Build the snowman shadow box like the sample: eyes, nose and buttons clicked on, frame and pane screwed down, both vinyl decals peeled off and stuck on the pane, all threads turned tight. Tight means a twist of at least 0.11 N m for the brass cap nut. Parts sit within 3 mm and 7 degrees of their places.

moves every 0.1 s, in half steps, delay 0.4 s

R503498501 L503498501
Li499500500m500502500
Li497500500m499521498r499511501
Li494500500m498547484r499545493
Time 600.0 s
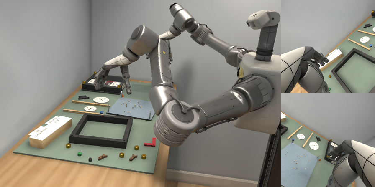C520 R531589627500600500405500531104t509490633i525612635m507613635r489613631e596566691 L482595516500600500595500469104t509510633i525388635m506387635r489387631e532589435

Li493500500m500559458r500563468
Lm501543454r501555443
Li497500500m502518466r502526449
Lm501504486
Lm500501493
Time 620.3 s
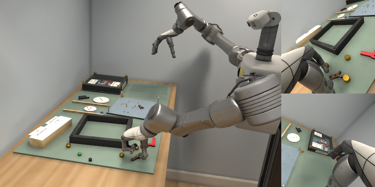C520 R538589650500600500416500554104t509490633i525612635m507613635r489613631e614565698 L505649487506599511587500452011t516469622i518430623m507453580r489456571e576559409

L502500503500504500500
L503516517500526500500
L504532530500546500500
L504530523500534500500
L502522508
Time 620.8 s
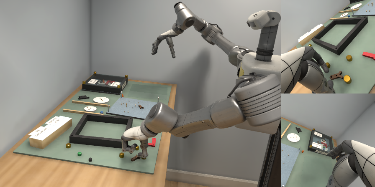C520 R538589650500600500416500554104t509490633i525612635m507613635r489613631e614565698 L505649487506599511587500451011t516469622i518430623m507453580r489456571e576559409

L505512501
L504506500
hold
hold
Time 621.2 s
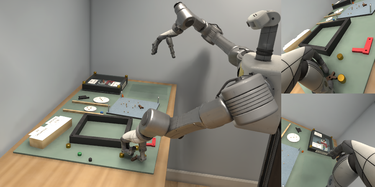C520 R537589650500600500416500554104t509490633i525612635m507613635r489613631e614565698 L506656491508599509574500433011t516469622i518430623m507453580r489456571e569560411

hold
Li499499501
Lt500498500i499501501
Lt501495500i500504501
L502502499
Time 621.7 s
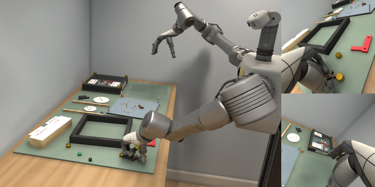C520 R538589650500600500416500554104t509490633i525612635m507613635r489613631e614565698 L506656491508599509574500433011t516469622i518430623m507453580r489456571e568560411

Lt501495500i501505500
Lt501495500i501505500
hold
Lt501495500i500504500
Lt500499500i499500500
Lt500497499i500503499m500500498r500500499
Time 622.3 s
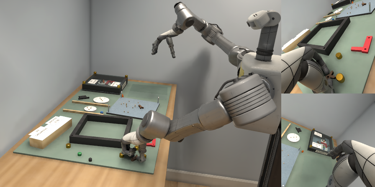C520 R537589650500600500416500554104t509490633i525612635m507613635r489613631e614565698 L506656491508599509574500433004t517464622i519434623m507453580r489456571e568560411

Lt500496498i501504498m500500496r500500497
Li501505498
Lt500496499m500500497r500500497
Lt500496499i500504499m500500497r500500497
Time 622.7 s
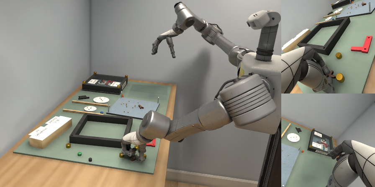C520 R538589650500600500416500554104t509490633i525612635m507613635r489613631e614565698 L506656491508599509574500433000t518461622i519436623m507453580r489456571e568560411

hold
Lt500496499m500500497r500499497
R501500497 L502498499t500496499m500500497r500499497
R495500484498498501500 L502490499
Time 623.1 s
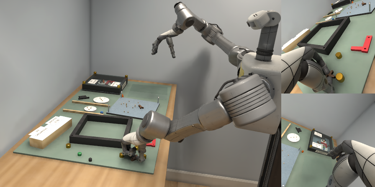C520 R537589650500600500416500554104t509490633i525612635m507613635r489613631e614565698 L506656491508599509574500433000t518460622i519437623m507453576r489456568e568561411

R491498468498494501500 L502482499t500496499m500499497r500499498
R487498454500488500500e464492486 L500472500
R485498446501486502500e464480482 L501466502
R486498448501486502500e465486483 L503476501
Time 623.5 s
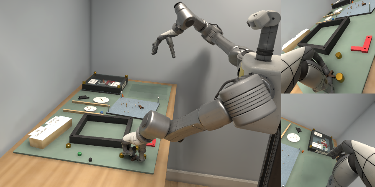C520 R537589649500600500416500554104t509490633i525612635m507613635r489613631e612565698 L506656491508599509574500433000t518460622i519437623m507453572r489455564e569560411

R488498451500486500500e462494483
R488498460500490500500
R492500470498494501500
R498498485498496501500
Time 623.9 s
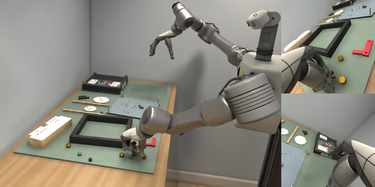C520 R534589639500600500412500547104t509490633i525612635m507613635r489613631e605562694 L506650491508599509574500433000t518460622i519437623m507452569r489455562e571559410

hold
R503498501
L503498501
Lt500495498i501505498
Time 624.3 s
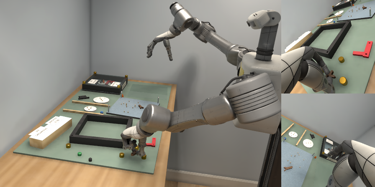C520 R531589631500600500409500540104t509490633i525612635m507613635r489613631e599562692 L506650491508599509574500433000t518460622i519437623m507452569r489455562e571559410

Lt500495498
R504494502 L503494501t500495498
R504480502e500484500 L503480501t500496499e497484502
R503464501e499466498 L503464501t500496499e495466503
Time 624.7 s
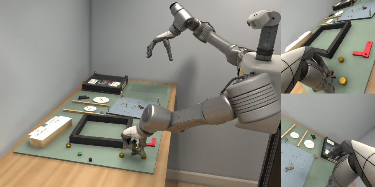C520 R531589630500600500408500540104t509490633i525612635m507613635r489613631e599562691 L506650491508599509574500433000t518460622i519437623m507452569r489455562e571559410

R503454501e497458499 L503452501t500496499e497458502
R503452501e497458499 L503448501t500495498e498458501
R503454501e497460499 L503454501t500495498e497458502
R503466501e498466501 L503466501t500495498e490462503
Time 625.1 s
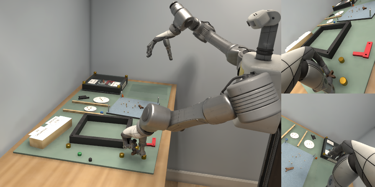C520 R531586631500600500408500540104t509490633i525612635m507613635r489613631e599558691 L506647491508599509574500433000t518460622i519437623m507452569r489455562e572555410

R503484501e499480503 L500482500t500495499e489476504
Lt500495499
Lt500495499
Lt500495498
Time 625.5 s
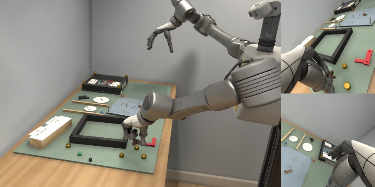C520 R531576630500600500408500540104t509490633i525612635m507613635r489613631e599549691 L506637491508599509574500433000t518460622i519437623m507452569r489455562e572546410

Lt500495498
Lt500495498
Lt499495498 B506500494
Lt499496498 B518500482
